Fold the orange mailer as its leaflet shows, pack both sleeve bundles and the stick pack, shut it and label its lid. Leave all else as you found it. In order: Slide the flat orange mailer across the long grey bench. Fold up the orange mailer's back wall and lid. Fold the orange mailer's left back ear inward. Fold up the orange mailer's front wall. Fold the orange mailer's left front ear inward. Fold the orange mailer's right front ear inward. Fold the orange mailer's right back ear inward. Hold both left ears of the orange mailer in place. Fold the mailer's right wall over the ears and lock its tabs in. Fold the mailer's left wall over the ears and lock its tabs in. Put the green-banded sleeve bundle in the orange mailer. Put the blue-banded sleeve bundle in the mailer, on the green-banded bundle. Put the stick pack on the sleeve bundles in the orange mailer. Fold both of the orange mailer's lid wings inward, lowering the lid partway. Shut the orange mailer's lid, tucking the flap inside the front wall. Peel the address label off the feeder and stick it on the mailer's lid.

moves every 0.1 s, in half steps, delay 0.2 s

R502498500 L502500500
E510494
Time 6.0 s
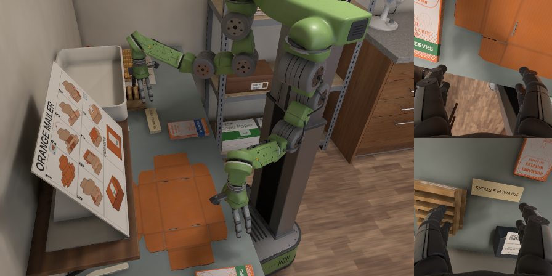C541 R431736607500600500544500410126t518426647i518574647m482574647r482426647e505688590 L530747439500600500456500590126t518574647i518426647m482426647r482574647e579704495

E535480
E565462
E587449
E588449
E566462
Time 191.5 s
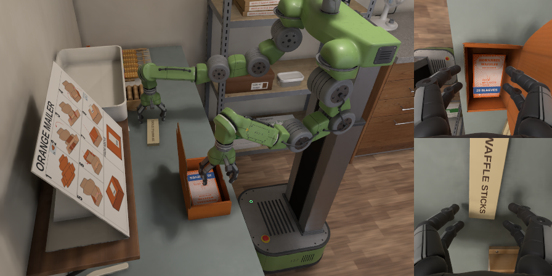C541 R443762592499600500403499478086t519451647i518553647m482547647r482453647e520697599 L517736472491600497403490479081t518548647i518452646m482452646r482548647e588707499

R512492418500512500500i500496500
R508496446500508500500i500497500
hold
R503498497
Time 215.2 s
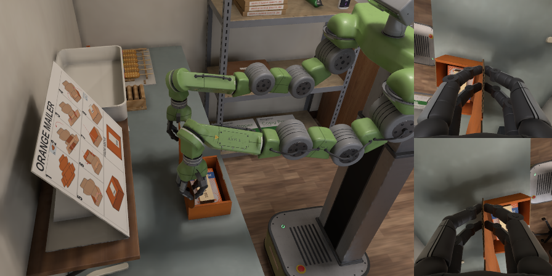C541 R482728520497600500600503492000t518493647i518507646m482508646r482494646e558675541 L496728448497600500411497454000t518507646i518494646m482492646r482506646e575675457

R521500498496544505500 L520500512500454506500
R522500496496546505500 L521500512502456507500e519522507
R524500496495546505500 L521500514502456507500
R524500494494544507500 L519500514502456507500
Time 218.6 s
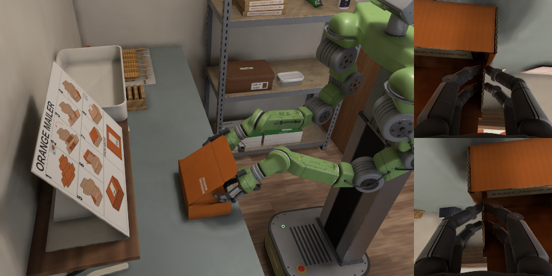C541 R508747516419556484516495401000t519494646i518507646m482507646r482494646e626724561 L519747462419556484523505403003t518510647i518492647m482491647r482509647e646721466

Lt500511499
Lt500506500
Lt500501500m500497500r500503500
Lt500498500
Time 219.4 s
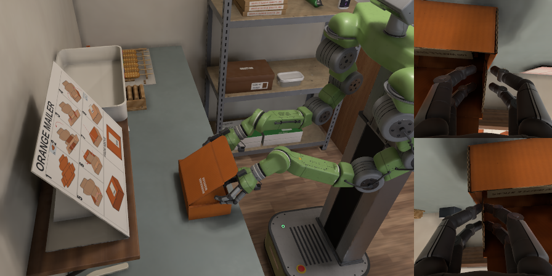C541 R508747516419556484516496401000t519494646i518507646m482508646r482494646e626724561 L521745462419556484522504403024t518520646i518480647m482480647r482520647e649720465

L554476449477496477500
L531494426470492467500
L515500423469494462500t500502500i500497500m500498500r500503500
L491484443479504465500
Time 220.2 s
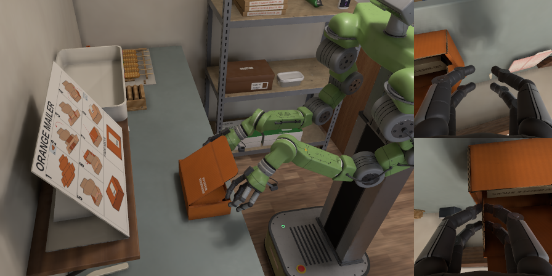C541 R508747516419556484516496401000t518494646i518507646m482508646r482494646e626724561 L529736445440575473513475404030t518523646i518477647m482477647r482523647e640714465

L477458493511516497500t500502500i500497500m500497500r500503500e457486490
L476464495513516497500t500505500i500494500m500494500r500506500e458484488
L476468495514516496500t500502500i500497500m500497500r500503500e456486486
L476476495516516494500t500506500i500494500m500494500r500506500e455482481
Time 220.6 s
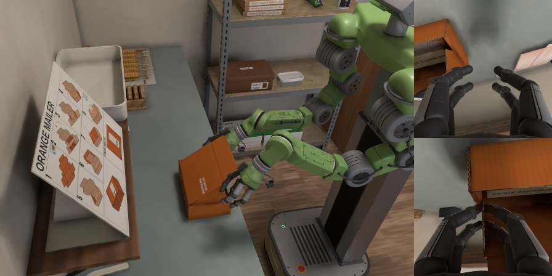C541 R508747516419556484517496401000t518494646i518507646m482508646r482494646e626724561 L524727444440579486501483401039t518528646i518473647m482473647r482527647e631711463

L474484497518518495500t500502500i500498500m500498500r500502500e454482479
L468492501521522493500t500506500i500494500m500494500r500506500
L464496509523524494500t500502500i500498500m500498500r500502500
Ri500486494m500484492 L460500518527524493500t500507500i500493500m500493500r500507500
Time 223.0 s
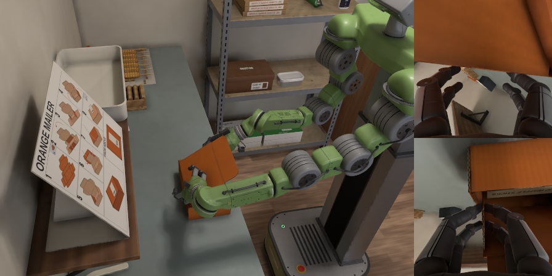C541 R508747516419556484517496401000t519494646i518507647m482508646r482494646e627723561 L490747476471554579445559440081t518549647i518451647m482452647r482548647e581697446

Rt500503499i500496499m500496499r500504499
Rt500499500i500501500m500501500r500499500
Rt500499500i500501500m500501500r500499500 Li500501500
Rt500499499i500502499m500502499r500498499
Rt500498499i500503499m500502499r500498499 Li500502501
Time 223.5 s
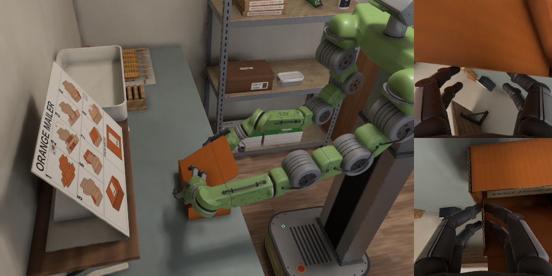C541 R508747516419556484516496401001t519491647i518508647m482509647r482492646e627723561 L490747476471554579446559440082t518549647i518451646m482452647r482548647e581697447

Rt500494500i500506500m500506500r500494500
Rt500488500i500511501m500510501r500489501
Rt500488500
Rt500494500i500506500
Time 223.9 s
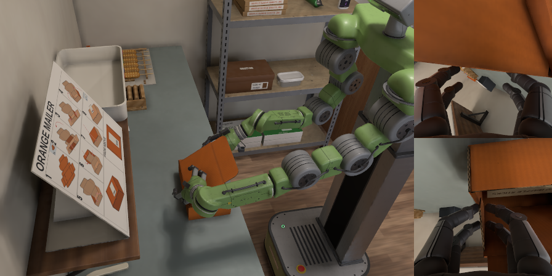C541 R508747516419556484516495401013t519485647i518514647m482515646r482487646e627723561 L490747476471554579446559440082t518549647i518451647m482452647r482548647e581697446

Rt500499500m500502500 Li500503500
Rt500502500
R508494502
R538474511504498501500
R565454520508496500500
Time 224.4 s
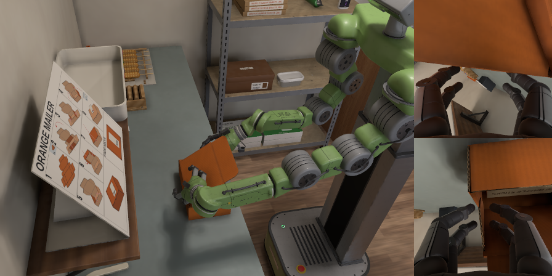C541 R508747516419556484516495401025t519479647i518520647m482520647r482480647e627723561 L490747476471554579446559440082t518549647i518451647m482452647r482548647e581697446

R558458539517500492500e531488517 Li500504500e498498499
R525476557526506482500
R496494567534510476500
R476502570537512471500 L502502501
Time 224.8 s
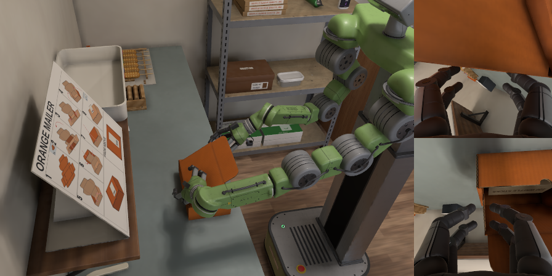C541 R518740521421560488517503402024t519480647i518520647m482520647r482480647e633721564 L490747476471554579446559440081t518549647i518452646m482452647r482548647e581697446

R472504569538512467500
R478496562532512467500
R500468535502522471500 Li500504501
R521438506469534479500e456470486 Le500498500
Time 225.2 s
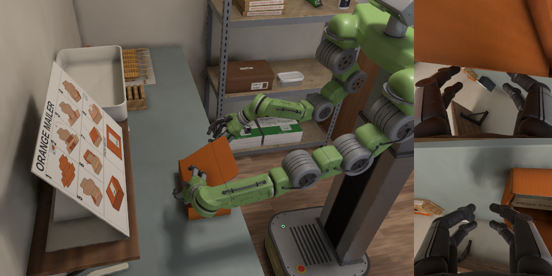C541 R514741536434575510513525404024t519480647i518520647m482520647r482480647e621716559 L490747476471554579446559440082t518549647i518451646m482452647r482548647e581697447

R532420484448542485500e463478490 Le498496499
R532420476443544488500 Le500506500
R531422471441546488500 Li500504500
R530428469440546485500
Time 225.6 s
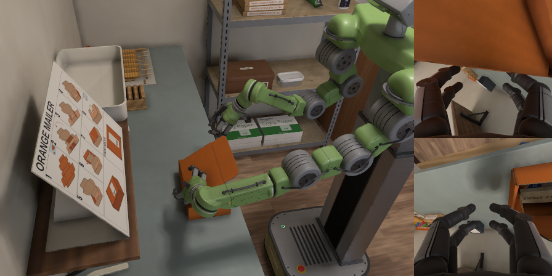C541 R518730537447585506492503400024t519480647i518520647m482520647r482480647e614711557 L490747476471554579446559440081t518549647i518451647m482452647r482548647e581697446

R531440465440542483500
R530450459441538481500
R531470449441530481500
R532488438440524483500t500499500i500501500m500501500r500499500
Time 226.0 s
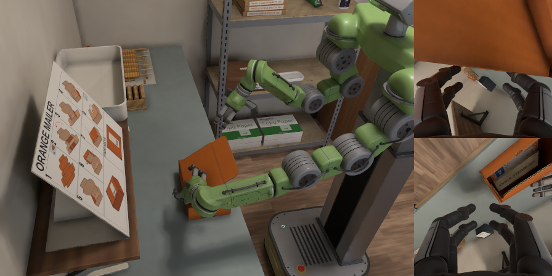C541 R524716530455588486462467414024t519480647i518520647m482520647r482480647e612705557 L490747476471554579446559440081t518549647i518452647m482452647r482548647e581697447

R537500429442518484500
R538502424442516486500i500502500m500502500r500498500
R540504418443512488500t500499500
R540506411443508490500t500498500i500502500m500502500r500498500
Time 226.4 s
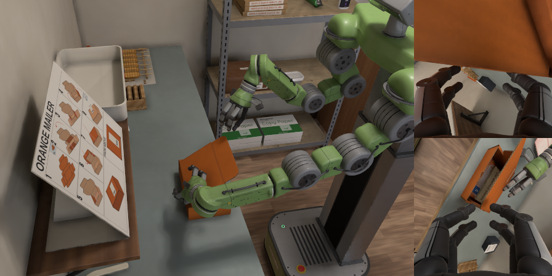C541 R530714516461582459444443440026t519479647i518521647m482520647r482480647e617707559 L490747476472554579446559440081t518549647i518451647m482452647r482548647e581697447

R541510408443504494500
R540512403445500497500t500498500i500502500m500502500r500498500
R540514401446498501500
R535514406451496505500
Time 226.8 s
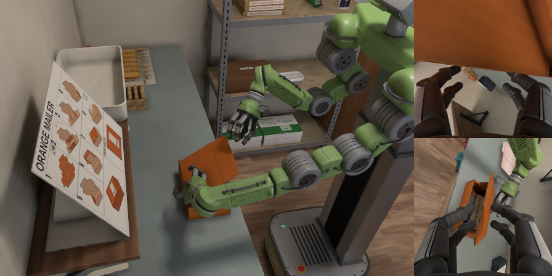C541 R538715497462563432438429468030t519477647i518522647m482522647r482478647e626714561 L490747476471554579446559440081t518549647i518452647m482452647r482548647e581697447

R523510440468498503500
R511504476485498502500
hold
hold
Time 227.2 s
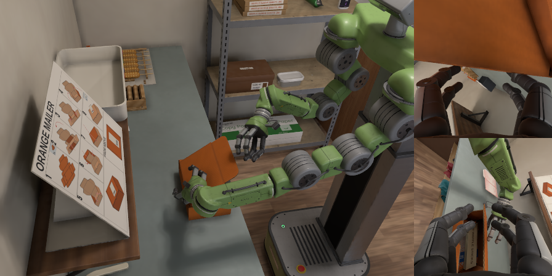C541 R543716482463542417439422487032t519476647i518524647m482524647r482476647e631720563 L490747476471554579446559440081t518549647i518452647m482452647r482548647e581697447

hold
hold
R500500500
R498500499
hold
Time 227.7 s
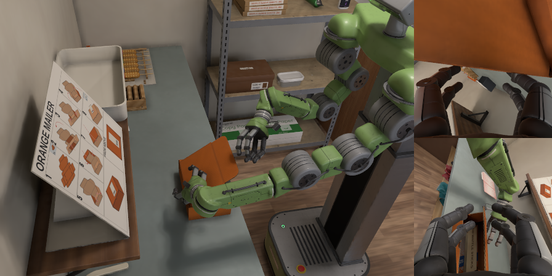C541 R543717481463541417439421488032t519476647i518524647m482524647r482476647e632720563 L490747476471554579446559440081t518549647i518452647m482452647r482548647e581697447

hold
hold
R476510495501498498500t500501500i500499500m500499500r500501500
R453520489t500503500i500497500m500497500r500503500
R442528486501498498500t500503499i500495499m500495499r500505499 Li500503500
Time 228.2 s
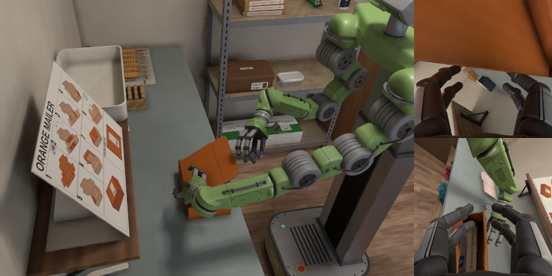C541 R543717481463541417439421488032t519476647i518524647m482524647r482476647e630720562 L490747476471554579446559440081t518549647i518452647m482452647r482548647e581697447

R449530488t500509497i500486496m500486496r500514496
R464530494t500504500i500496500m500496500r500504500
R478526498t500504499i500494498m500494498r500506498
R490514499t500509496i500487494m500486494r500514494
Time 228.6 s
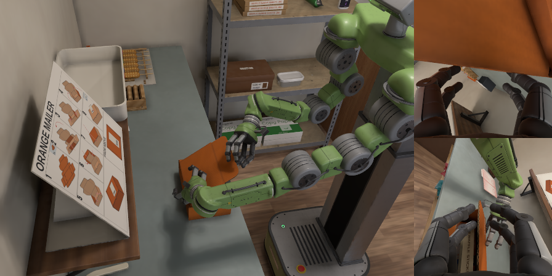C541 R532723478465542416438422487017t519482645i518515645m482515645r482484645e621721559 L490747476471554579446559440081t518549647i518451647m482452647r482548647e581697447

R496504499t500513495i500481492m500481492r500519492
Rt500497502i500505503m500506503r500494503
Rt500495503i500505504m500504503r500498502
Rt500504499i500495498m500493497r500509496
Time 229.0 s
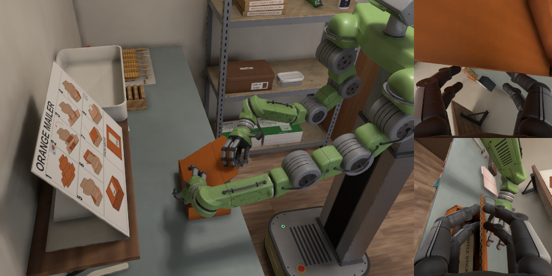C541 R529726478465542416439422487000t519490643i518505641m482506642r482492643e620722558 L490747476471554579446559440081t518549647i518452646m482452647r482548647e581697447

R502500501t500517492i500477487m500476487r500525487 Li500502501
Rt500519491i500474486m500474486r500526486
Rt500514493i500480489
Rm500478488
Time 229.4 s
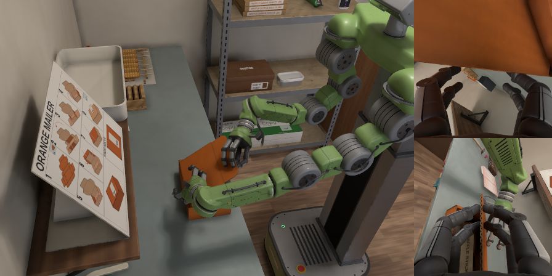C541 R529726478465542416438422487000t519491643i518505642m482506642r482492643e620722558 L490747476471554579446559440081t518549647i518451647m482452647r482548647e581697447

Li500503500
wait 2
R504502501498500514500 L504500501500498500500
R503506503495500526500 L504500499502498499500
R505508504493500533500 L502500499502496499500
R504508501492500535500 L503500497502496499500
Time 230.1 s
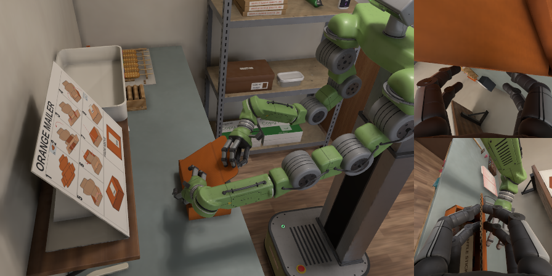C541 R529726478463539416443419487000t519491643i518505642m482505643r482492643e623723559 L490747476471554579446560440081t518549647i518452647m482452647r482548647e581697446

R502510501492500535500 L503500497502496499500i500501499
R502508501492500535500i500479488r500525486 L503498497504496499500
R500508500492500535500 L501498496505496497500
R500510500492500535500 L501498496505496497500i500499500
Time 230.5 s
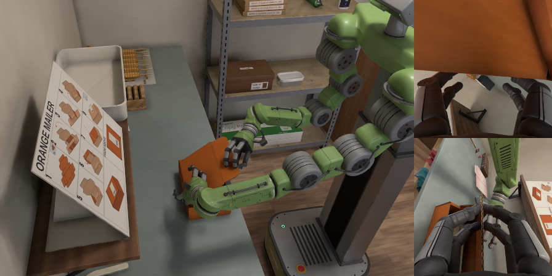C541 R530727478455525414463407492000t519493643i518506643m482505643r482492644e628728562 L490747475470552580449562440080t518549646i518453647m482452647r482548647e582698446

R498510499492500535500t500511495i500477487r500525486 L503498497t501499500i500498500
R497510497495500534500 L502498499503496497500
R495510496495500534500 Lt501498500
R495510496495500534500r500527484 L502500499503496497500
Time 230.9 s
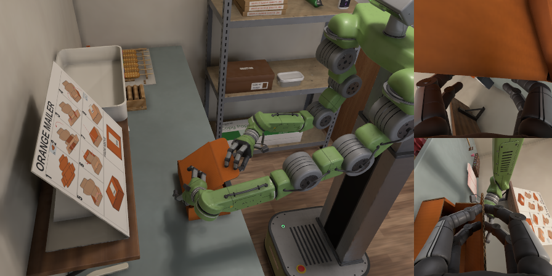C541 R530729478451509413485401498000t519493643i518507643m482504643r482491644e631732563 L490747475469550580450564441081t518550646i518453646m482452647r482548647e582698445

R494512498495500532500 L502500499503496497500
R492512498493500531500 L502500499503496497500t500497501
R492512498493500531500 L502500499503496497500
R492512498493500531500 L502500499503496497500t500496501
